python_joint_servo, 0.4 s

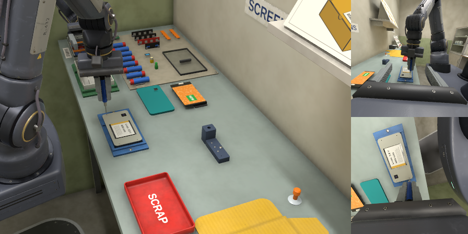R joints -35 24 -2 122 -22 47 161, 322 -62 82, 0 0 -100, -93 38 0, 12. L joints 20 38 1 110 53 89 -148, 371 100 163, -21 -98 0, -98 21 0, 94. Torso joints 499. Base. Camera -14 -908 640, 46 68 -58, 83 -55 1
right.servo_j([-0.605, 0.411, -0.042, 2.136, -0.383, 0.827, 2.817])
right.gripper.move(0.012)
left.servo_j([0.350, 0.656, 0.025, 1.911, 0.925, 1.548, -2.584])
left.gripper.move(0.094)
torso.move(0.499)
base.move(0.000, 0.000, 0.000)

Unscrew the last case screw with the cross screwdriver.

right.servo_j([-0.579, 0.428, -0.021, 2.145, -0.405, 0.803, 2.713])
right.gripper.move(0.000)
